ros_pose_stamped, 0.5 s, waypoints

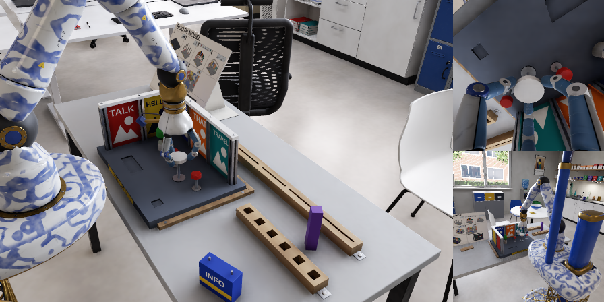R 451 60 101, 2 1 -100, 86 51 2, 48, tips 0 -31 146, 28 16 146, -29 17 146. Base. Camera 42 -822 735, 46 71 -54, 85 -53 2
pose: {position: {x: 0.4505, y: 0.0597, z: 0.1011}, orientation: {x: 0.494, y: 0.870, z: 0.007, w: 0.005}}
gripper: {position: 0.0482}
thumb: {thumb_x: 0.0000, thumb_y: -0.0313, thumb_z: 0.1463}
index: {index_x: 0.0278, index_y: 0.0160, index_z: 0.1464}
middle: {middle_x: -0.0286, middle_y: 0.0165, middle_z: 0.1465}
base: {forward: 0.0000, left: 0.0000, turn_left: 0.000}

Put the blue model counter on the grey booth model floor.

pose: {position: {x: 0.4426, y: 0.0248, z: 0.1273}, orientation: {x: 0.504, y: 0.864, z: 0.007, w: 0.005}}
gripper: {position: 0.0656}
thumb: {thumb_x: 0.0000, thumb_y: -0.0410, thumb_z: 0.1463}
index: {index_x: 0.0347, index_y: 0.0206, index_z: 0.1465}
middle: {middle_x: -0.0349, middle_y: 0.0204, middle_z: 0.1463}
base: {forward: -0.0001, left: 0.0000, turn_left: 0.000}
